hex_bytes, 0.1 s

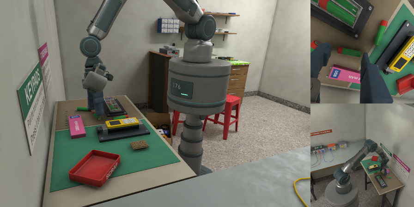R -209 314 744, 12 98 -15, 57 -19 -80, 76. Base. Camera 351, 1 34 94, 100 -3 0

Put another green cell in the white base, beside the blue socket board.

7FE7F182B800800800278800800800
